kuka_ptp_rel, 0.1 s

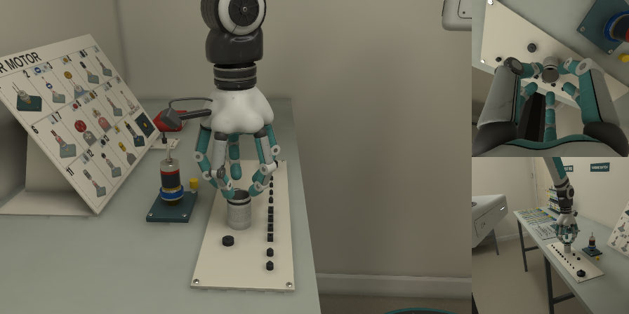R joints -48 50 102 -1 29 141, 411 387 935, 0 -1 -100, -4 -100 1, 48, tips 0 -32 147, 30 -10 146, 19 26 146, -18 25 146, -30 -10 146. Torso joints 861. Camera 161 889 1212, 42 -82 -39, -90 -44 -3

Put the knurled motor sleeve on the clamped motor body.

; hold
